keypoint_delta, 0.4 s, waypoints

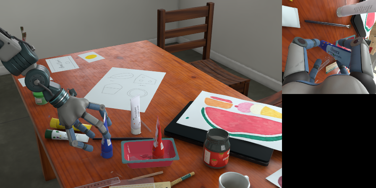R -147 602 881, 62 79 3, 59 -44 -68, 82, tips 0 -50 157, 50 0 157, 0 51 157, -50 0 157. Camera 686, -1 46 89, 100 1 0

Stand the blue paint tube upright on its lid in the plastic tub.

R556468503404517491424569499t500500500i500500500m500500500r499500500
